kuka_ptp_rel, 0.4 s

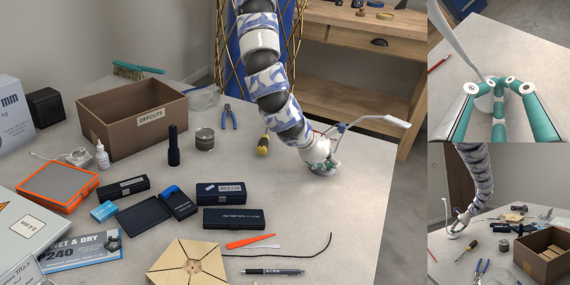R joints 23 20 -5 -3 41 -24 7, 750 -112 800, -5 73 -68, 74 -43 -51, 0, tips 0 -7 147, 7 4 147, -6 4 147. Torso joints 773. Camera 1385 -672 1389, -78 25 -57, 27 96 4

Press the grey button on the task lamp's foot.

PTP_REL {A1 2.71, A2 1.91, A3 -1.56, A4 -2.47, A5 1.50, A6 1.12, A7 -2.57}
SET_thumb({thumb_x 0.0, thumb_y -0.9, thumb_z -0.3})
